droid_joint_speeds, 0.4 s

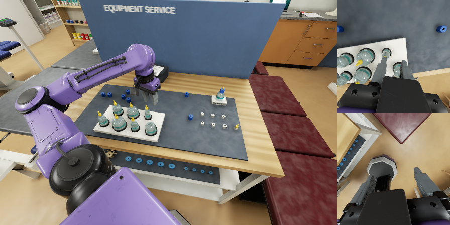R joints 136 73 66 120 -23 -127 96, 400 -300 213, 0 0 -100, -8 -100 0, 94. L joints 87 93 108 121 -43 -123 81, 399 409 155, 10 2 -99, 17 -98 0, 34. Torso joints 696. Base. Head 41 48. Camera 109 52 571, 51 44 -74, 65 -76 0

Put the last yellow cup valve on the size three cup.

[0.02, 0.00, 0.00, 0.00, 0.03, -0.02, 0.02, 0.00, -0.05, -0.81, -0.01, -0.28, -0.06, -0.12, 0.49, 0.64, -0.006, 0.000, 0.000, 0.000, 0.00, 0.00]
